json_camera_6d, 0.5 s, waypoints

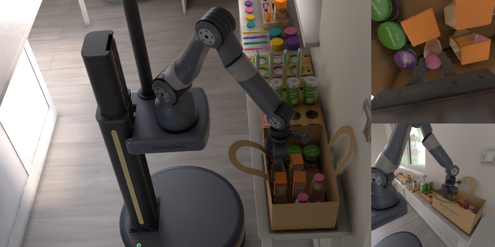R 314 129 1725, 10 69 72, -2 72 -69, 32. Base. Camera 1468, -11 -69 -72
{"arm": {"position": [0.314, 0.129, 1.725], "rotation": [0.995, -0.055, -0.085, -0.020, 0.721, -0.692], "gripper": 0.032}, "base": [0.000, 0.000, 0.000]}

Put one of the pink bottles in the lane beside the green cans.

{"arm": {"position": [0.308, 0.031, 1.643], "rotation": [0.995, -0.060, -0.078, -0.011, 0.722, -0.692], "gripper": 0.029}, "base": [0.000, 0.000, 0.000]}
